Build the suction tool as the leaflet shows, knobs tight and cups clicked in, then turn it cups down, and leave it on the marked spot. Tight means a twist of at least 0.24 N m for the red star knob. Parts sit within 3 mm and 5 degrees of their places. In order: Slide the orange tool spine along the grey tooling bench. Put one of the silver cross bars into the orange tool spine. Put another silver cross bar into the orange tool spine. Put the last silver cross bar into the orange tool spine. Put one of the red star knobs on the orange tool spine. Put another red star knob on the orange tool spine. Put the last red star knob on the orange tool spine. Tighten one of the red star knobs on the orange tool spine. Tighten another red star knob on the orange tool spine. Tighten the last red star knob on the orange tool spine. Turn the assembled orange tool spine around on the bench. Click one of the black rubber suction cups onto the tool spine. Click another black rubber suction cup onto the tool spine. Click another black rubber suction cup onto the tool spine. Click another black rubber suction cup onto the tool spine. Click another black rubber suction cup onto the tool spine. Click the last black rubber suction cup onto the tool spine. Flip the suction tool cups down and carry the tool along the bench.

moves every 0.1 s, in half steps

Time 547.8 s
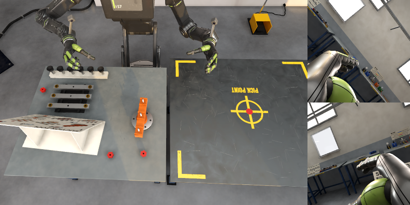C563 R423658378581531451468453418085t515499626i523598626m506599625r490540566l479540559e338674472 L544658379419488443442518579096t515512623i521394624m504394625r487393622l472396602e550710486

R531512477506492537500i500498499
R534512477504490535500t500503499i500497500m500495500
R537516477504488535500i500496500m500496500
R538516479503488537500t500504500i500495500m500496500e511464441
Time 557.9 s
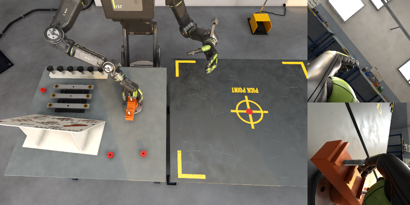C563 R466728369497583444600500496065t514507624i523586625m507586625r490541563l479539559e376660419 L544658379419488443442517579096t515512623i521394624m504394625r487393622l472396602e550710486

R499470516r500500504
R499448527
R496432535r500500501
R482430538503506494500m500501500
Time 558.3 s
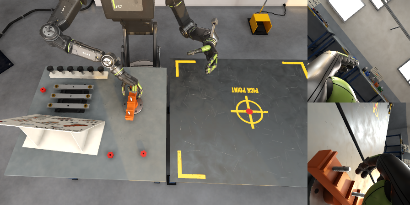C563 R466719373497583444600500496065t515507624i523586625m507586625r490540567l479539559e372655419 L544658379419488443442517579096t515512623i521394624m504394625r487393622l472396602e550710486

R459444536510516487500
R438468529515524484500t500499501i500501500
R431488519515526484500
R431500513514526483500m500501500
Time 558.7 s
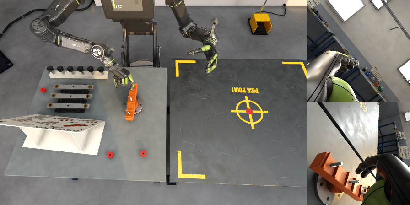C563 R454711380498588453597491480066t514506625i523587625m507587625r490540566l479539559e359654427 L544658379419488443442518579096t515512623i521394624m504394625r487393622l472396602e550710486

R431504513515526482500i500501500e444500548
R429502512517528483500t501499500i500501500m500501500e446500551
R429502512517528483500i500501500e451500553
R429504512515526482500i500502500m500501500
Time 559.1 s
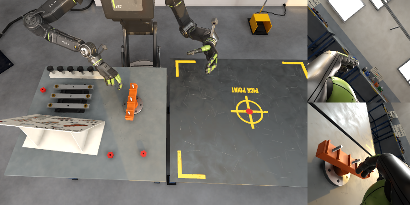C563 R439712382502593464589482458068t515505625i523588626m507588625r490540566l479539559e347655438 L544658379419488443442517579096t515512623i521394624m504394625r487393622l472396602e550710486

R429504512514526483500i500501500
R429504512515526484500t500498500i500501500m500502500
R431504513517526483500i500501500
R431502513515526482500
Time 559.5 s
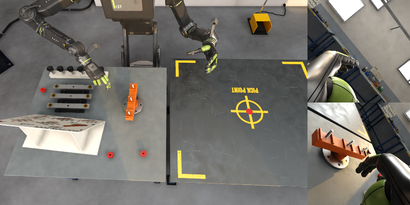C563 R424713385508596475576478439071t515504625i523589626m507590625r490540566l479539559e338654451 L544658379419488443442518579096t515512623i521394624m504394625r487393622l472396602e550710486

R429502512515528482500i500501500
R429504512515528484500t500499500i500501500m500501500
R429504512515526484500
R431504513515526482500t500499500i500501500m500502500
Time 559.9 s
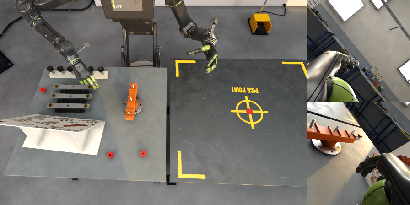C563 R409714387517597484559477423073t515503625i524590626m507591625r490540566l479539559e332650463 L544658379419488443442518579096t515512623i521394624m504394625r487393622l472396602e550710486

R431504513515526482500i500501500
R428504513515526482500t500498500i500502500
R429504512515526482500
R429504512515526484500m500501500
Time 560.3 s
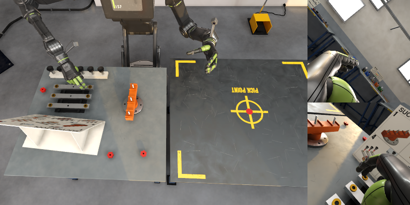C563 R395715390527596490541480411075t515502625i524592626m507592625r490540566l479539559e329646474 L544658379419488443442518579096t515512623i521394624m504394625r487393622l472396602e550710486

R431504513515526484500
R431504513517526483500i500501500
R431504513515526482500
R431504513515526482500t500499500i500501500m500501500
